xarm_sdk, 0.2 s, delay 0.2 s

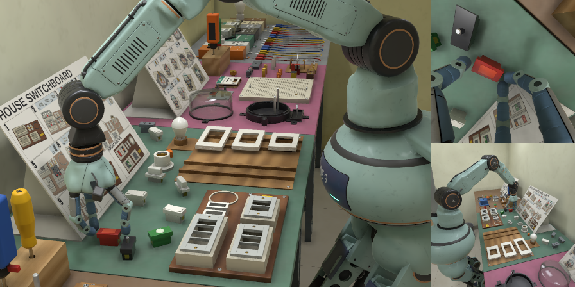R 590 82 33, 1 0 -100, 94 -35 1, 37, tips 0 -60 147, 9 5 147, -8 5 147. Base. Camera 548 1079 611, -18 -90 -39, -98 21 -3
arm.set_servo_cartesian([589.8, 82.3, 33.3, 179.5, -0.1, 69.6])
arm.set_gripper_position(221)
arm.move_thumb(0.0, -59.7, 146.8)
arm.move_index(8.7, 5.2, 146.8)
arm.move_middle(-8.4, 4.6, 146.6)
base.move(0.0, 0.0, 0.0)

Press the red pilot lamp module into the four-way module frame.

arm.set_servo_cartesian([588.1, 83.0, 27.7, 179.4, -0.2, 69.6])
arm.set_gripper_position(220)
arm.move_thumb(0.0, -59.9, 146.7)
arm.move_index(8.7, 5.7, 146.5)
arm.move_middle(-8.4, 4.5, 146.6)
base.move(0.0, -0.1, 0.0)
